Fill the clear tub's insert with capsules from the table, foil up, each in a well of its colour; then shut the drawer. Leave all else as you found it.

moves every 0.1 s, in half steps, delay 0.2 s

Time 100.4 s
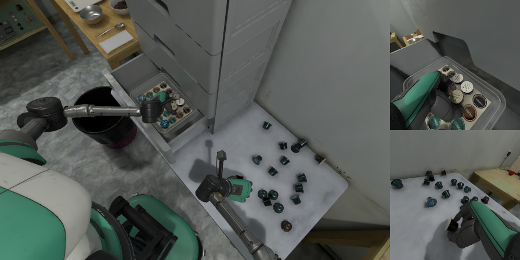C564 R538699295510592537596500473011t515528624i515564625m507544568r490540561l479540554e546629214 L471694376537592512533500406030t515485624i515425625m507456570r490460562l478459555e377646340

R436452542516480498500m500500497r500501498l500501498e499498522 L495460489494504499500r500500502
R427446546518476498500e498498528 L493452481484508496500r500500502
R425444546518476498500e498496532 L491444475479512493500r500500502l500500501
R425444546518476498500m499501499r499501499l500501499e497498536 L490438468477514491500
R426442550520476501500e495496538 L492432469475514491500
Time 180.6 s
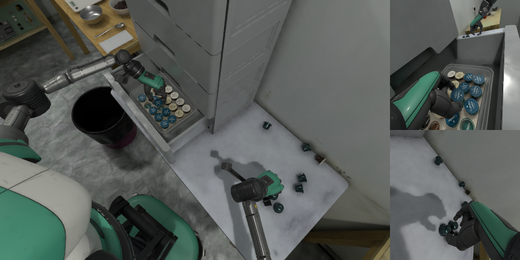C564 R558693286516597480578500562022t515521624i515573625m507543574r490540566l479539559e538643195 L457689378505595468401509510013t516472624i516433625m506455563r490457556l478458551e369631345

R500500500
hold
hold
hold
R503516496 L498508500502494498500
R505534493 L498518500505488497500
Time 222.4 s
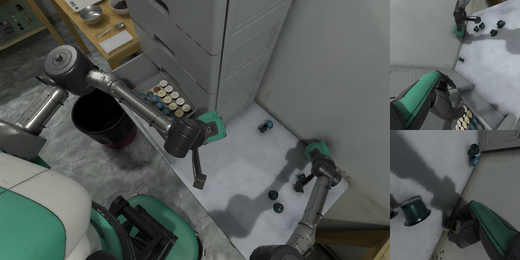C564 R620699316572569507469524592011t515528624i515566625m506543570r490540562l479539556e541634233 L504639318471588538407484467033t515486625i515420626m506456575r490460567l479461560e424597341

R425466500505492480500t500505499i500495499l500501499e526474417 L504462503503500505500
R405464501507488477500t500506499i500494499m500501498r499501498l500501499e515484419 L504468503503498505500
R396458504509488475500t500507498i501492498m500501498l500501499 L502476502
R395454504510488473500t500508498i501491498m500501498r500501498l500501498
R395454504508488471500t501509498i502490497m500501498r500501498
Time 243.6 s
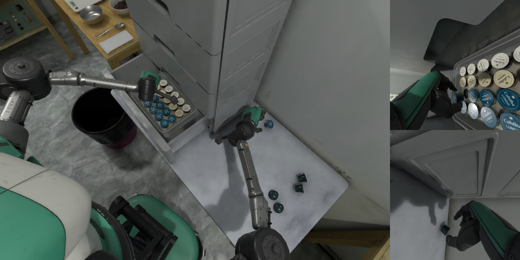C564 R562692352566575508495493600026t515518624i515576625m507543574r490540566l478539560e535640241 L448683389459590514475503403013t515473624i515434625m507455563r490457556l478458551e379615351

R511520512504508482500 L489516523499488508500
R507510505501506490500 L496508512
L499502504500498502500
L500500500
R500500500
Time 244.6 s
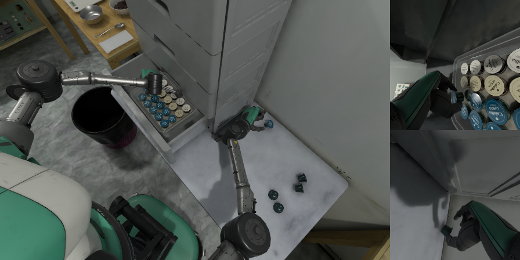C564 R567698356579561503504491599026t515518624i515576625m507543574r490540566l478539560e527645249 L444689396449586505488499401013t515473624i515434625m507455563r490457556l478458551e386618351

R530524500502498500500 L500510500495498493500
R524518499 L500512498499500496500
R518512500t500503500i500498500 L502514498t501493499i501508498
Rt500509500i500492500 L502514498t501498500i501503500
Rt500512500i500489500 L500514498t500501500i500499500
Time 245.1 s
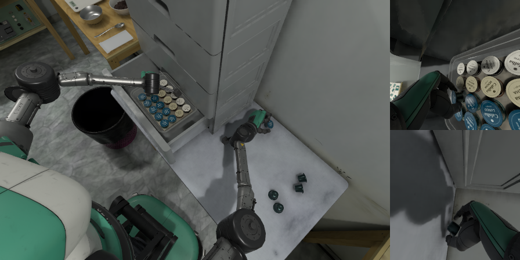C564 R575704356580560503503490599026t515518624i515576625m507543574r490540566l478539560e525646252 L444693396456590502489497401013t513472624i515434625m507455563r490457556l478458551e384620351

Rt500510500i501489500 L500508500t500501500i500499500
R500500498t500503499i500496499 L500502500t500501500i500498500
Rt500506498i501493498m500500498r500500498l501500498 Lt500502500i500498500
R500498500t501510497i501491497m500500497r500500497 Lt500506500i500494500m500500502r500501501l500501501
R500488500m500500497r500500497l501500497 L500498498t501507500i500492500m500501506r500501502l500500503
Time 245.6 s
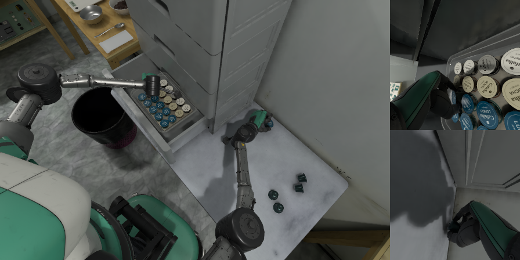C564 R575704356580560504503490599012t515527624i515566625m507543574r490540566l478539559e524646252 L445695395456590502489497401016t513475624i515431625m507455563r490457556l478458551e385621350

R500476500t501511498i501490498m500500497r500500497 L500494500i500492500r500502506l500501504
R500464498m500500497r500500497l500500498e519482493 L500488500i501494500m500500506r500501504l501503504
R500458500m500500497r500500497l500500498e522480489 L500480500t501501500i501499500m499500506r500501507l501502505
R499468496497492504500t501510497i502490497m500500497r500500497l500500498e525482483 L500472500i500502500e497484504
R495490493493482509500 L498470498r500501503e495482503
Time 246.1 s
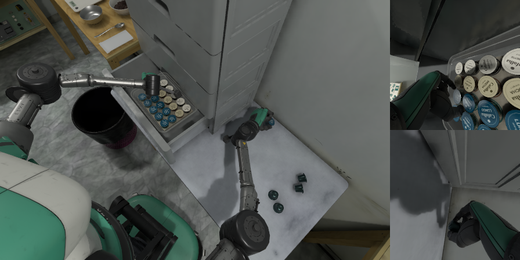C564 R575699356580560504503490599011t515529624i515566625m507543569r490540561l479540556e527644251 L445693395456590502489497401028t514482624i515421625m507456570r490459561l478461556e385620351

R497496492492476513500m500500497r500501498l500501498 L497468492m500500501r500500501l500500501
R495500491490472517500 L494470483500502498500
R493496491490470517500 L497458479501504496500
R493496489490470517500m500501498r500501499l500501498 L497450477501504494500
R493498489490470517500 L499442476501504494500
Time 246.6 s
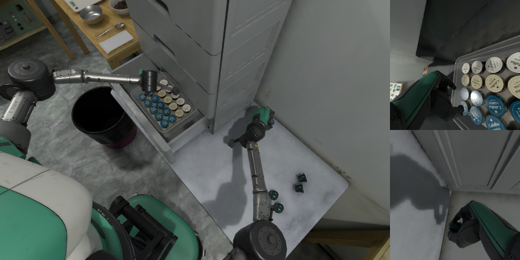C564 R574697355573567512487495599011t515529624i516566625m507543565r490541558l479541553e534639245 L444686394457590503488497401027t515482624i515424625m506456574r490460566l478461559e382617351

R495498489490470517500 L503438476501504494500
R497498490490472517500m500501499r499501499 L505440478501504496500
R499498492490472517500e504484503 L505440480501504496500e488476498
R497498492490472515500 L505444480499504496500e488476498
R493498493492470517500 L505446480499504496500e490480499
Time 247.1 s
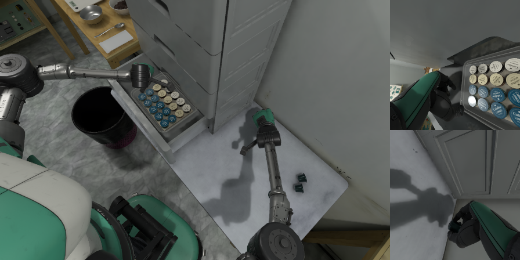C564 R572697352556579524459501591011t515529624i516566625m507545562r490542556l478542551e539629243 L445670387462592506484499401027t515482624i515424625m506456574r490460566l478461559e375612351

R495498493492472515500 L504454482501504496500
R495500495492474513500 L504460486
R494498497492480511500 L503466490500502498500
R497500495495486507500 L501474490500502498500
R499500496497492504500 L501484494
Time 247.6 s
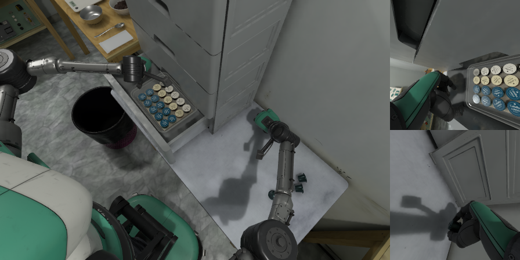C564 R570697351538588530438500578012t515529624i516566625m507545562r490542556l478542551e537632245 L446657383466594507480500402027t515482624i515424625m506456574r490460566l478461559e373607350

hold
hold
hold
R500514500
R500526500
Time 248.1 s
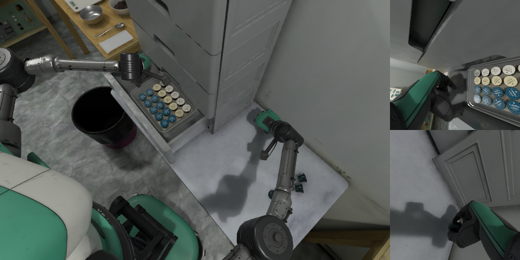C564 R569697351534589530434500575012t515529624i516566625m507545562r490542556l478542551e535632248 L447654382466594508480501402027t515482624i515424625m506456574r490460566l478461559e372606350

R500530500
R498526500
R500518500
R500512500t501508498i500493498
Rt500503500i500498500
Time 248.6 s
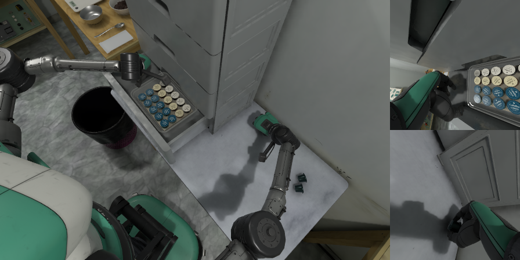C564 R569703350534589530434500575012t515529624i516566625m507545562r490542556l478542551e533635250 L447654382466594508480501402027t515482624i515424625m506456574r490460566l478461559e372606350

Rt500499500i501500500
Rt500499500i501501500
Rt500498500i500502500
Rt501498500i500503500
Rt501494500i500506500m500499502r500499501l500499501
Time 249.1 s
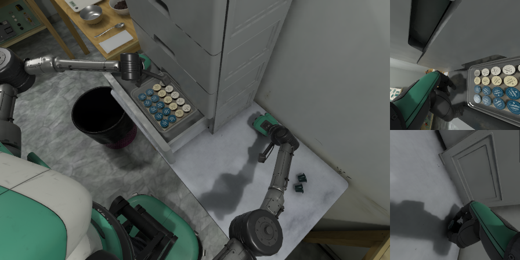C564 R569705351534589530434500575014t515527624i516567625m507545562r490542556l478542551e532636251 L447654382466594508480501402027t515482624i515424625m506456574r490460566l478461559e372606350

Rt500488500i500511500m500499506r500497503
Rt499488500i499511500m500500507r500499506l501498505
Rm499500506r500500505l501499504
Rt500496500m499500505r500500503
Rm500499504r500500502l500500502
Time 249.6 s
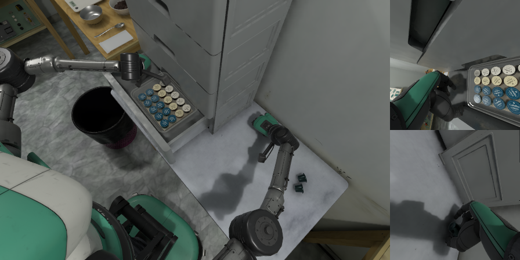C564 R569704351534589530434500575032t515515624i515580625m507544569r490540561l478540554e532636251 L447654382466594508480501402027t515482624i515424625m506456574r490460566l478461559e372606350

Rr500500502
Rm500500502r500500502l500500502
Rr500500502
Rr500500502l500500502
hold
Rl501500501
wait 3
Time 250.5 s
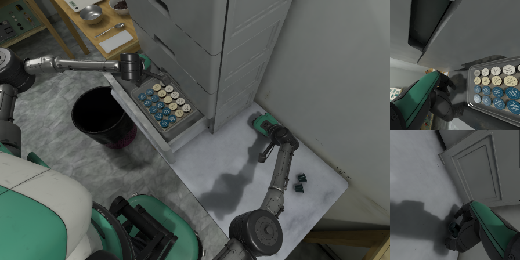C564 R569704351534589530434500575035t515512624i515581625m506544574r490540566l478539559e532636251 L447654382466594508480501402027t515482624i515424625m506456574r490460566l478461559e372606350

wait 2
R500494500
R500484500
R500466500
R500452498
R498440498e525468481
R494434497500498500500t500503500i500497500e523464479
R471446488500496498500t500508500i500491500e530470460
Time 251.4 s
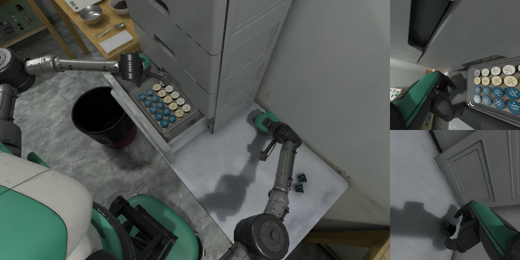C564 R569698351534589530434500575035t515512624i515581625m506544574r490540566l479539559e535633248 L447654382466594508480501402027t515482624i515424625m506456574r490460566l478461559e372606350

R443464476501492496500t500512500i500488500e536478440
R420468465501488494500t500511500i500488500
R409466459501488492500t500510500i500488500
R405462459501488492500t500510500i501489500 L500498498500500498500
R403462460499488492500t500510500i501495500
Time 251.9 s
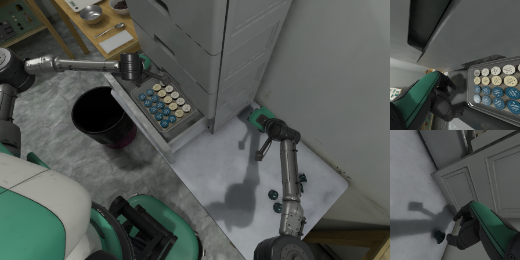C564 R558685346535588532430502571019t515523624i515570625m506544574r490540566l479539559e543625236 L447655382466594507480500402027t515482624i515424625m506456574r490460566l478461559e372606350

R403464460499486492500t500504500i500496500 L498500500
R404464463501486492500t500499500i500499500e510474471
R404464463501488492500t501504498i501494498m500500499r500500499
R404462465499488490500t500502500i500499500m500499500r501500500
R402464466499488490500t500503499i500497499r500500499 L500498500
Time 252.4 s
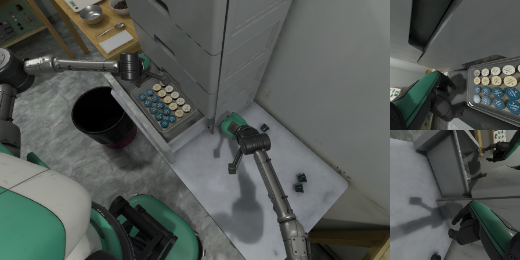C564 R533676336539584537423508563003t515533624i516559626m506544574r490540566l479539559e548618224 L447655382467594507480501402027t515482624i515424625m506456574r490460566l478461559e372606350

R401464470499486492500t500505499i501495499m500500498r500500498l500500498
R401464472499486492500t501509497i502490497m500500497r500500497
R401466474499488492500m500500497r500500497l501500497e496484530
R398468476499488490500t499496502i498507502m500500502r500500502l500500502e492486541
R398470478499488490500i498507502r500500502l500500502e489486551
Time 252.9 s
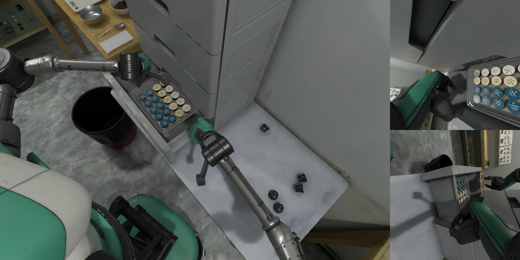C564 R506666328541581542417515554000t516539623i517552624m506543572r490540564l479539558e548615224 L447654382467594508480501402027t515482624i515424625m506456574r490460566l478461559e372606350

R396474478499488490500r500500502e484488560
R396482478499488490500r500500501l500500501e476490569
R394492479499486490500i500501500e469494577
R395506484499486490500e461500581
R404526493499486490500e453510580
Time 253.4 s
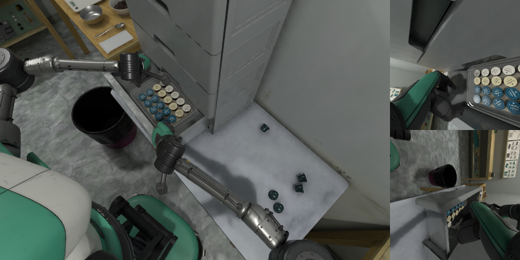C564 R479659322544577547413523544000t515535625i516558626m506543574r490540565l479539559e544611238 L447654382467594508480501402027t515482624i515424625m506456574r490460566l478461559e372606350

R417546501499486490500e449518574
R436562511499486490500
R455566518501486492500
R473558520501488494500
R485546518501492496500
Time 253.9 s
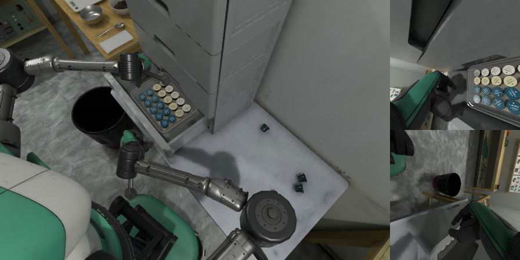C564 R455667322546573551411532533000t515535625i516558625m506543574r490540566l479539560e532615259 L447655382467594508480501402027t515482624i515424625m506456574r490460566l478461559e372606350

R494526511500496498500
hold
R500502500
hold
hold
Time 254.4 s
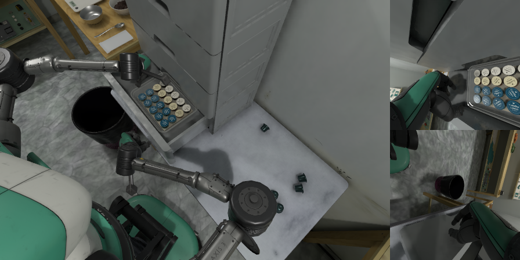C564 R451677326545571554411536528000t515535625i516558625m506543574r490540566l479539560e527619263 L447654382467594508480501402027t515482624i515424625m506456574r490460566l478461559e372606350

hold
R507498505 L495492495t500507500i500494500
R515498510 L489484490t500509500i500492500
R520498517 L482476485
R526500520 L476472481
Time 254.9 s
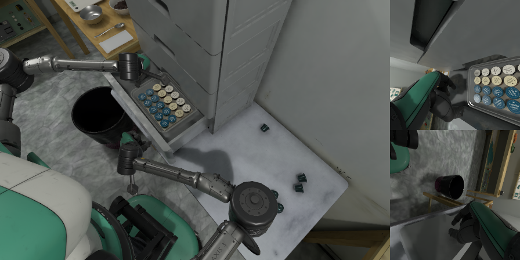C564 R452677327545571554411535528000t515535625i516558625m506543574r490540566l479539560e528619263 L446653381467594508480501402032t515485624i515420625m506456574r490460566l478461559e371606350

R533500525t500499500 L473466478
R538500530 L475464478
R542500534t499497500 L478470483
R545500537t499496500 L482478487
R549500539t499495501e510484489 L491488493
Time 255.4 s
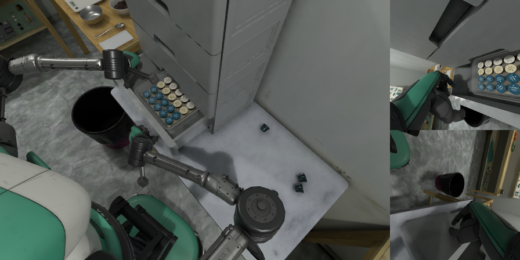C564 R460677332545571554411535527000t516538624i516558625m506543574r490540566l479539560e530618260 L440645376468594508480501402040t515491624i515416625m506456574r490460566l478461559e365604348

R549500541
R551500541t498495502 L500500500
R551500539
R551500539t498495501
R551500539
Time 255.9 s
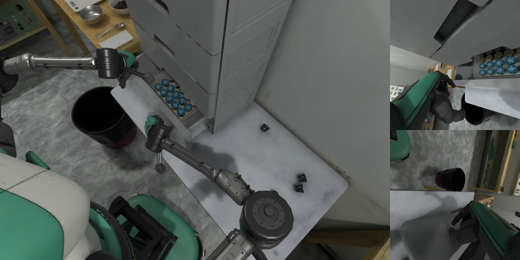C564 R472677342545571554411535527000t515536624i516558625m506543574r490540566l479539560e533615257 L438643375467594508480501402040t515491624i515416625m506456574r490460566l478461559e363603347

R549498539
R547498537
R544498532
R538500530t498495501
R535500527
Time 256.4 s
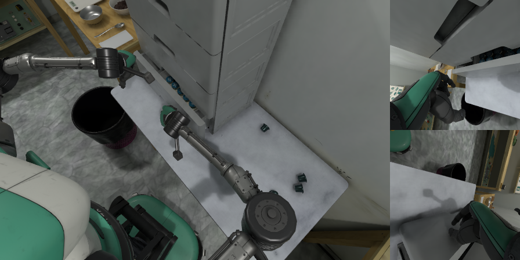C564 R484677351545571554411535527000t515536624i516558625m506543574r490540566l479539560e534615256 L438643375467594508480501402040t515491624i515416625m506456574r490460566l478461559e363603347

R529500524
R524498519
R518498515t499496501
hold
R507502505t496490502i499504500
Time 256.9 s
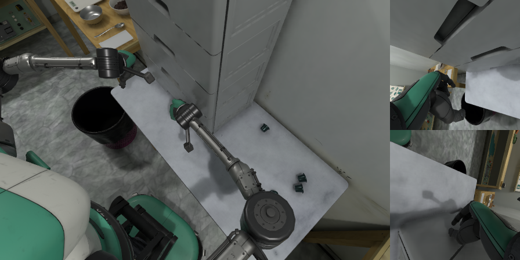C564 R492677358544571554410535527000t516536624i516558625m506543574r490540566l479539560e533615257 L438643375467594508480501402040t515491624i515416625m506456574r490460566l478461559e363603347

R498502498t495481502i499509500
R489498490t494473501i499514500e502490500
R473490476t495466499i500517500
R457484462t496463497i500518500
R440482449
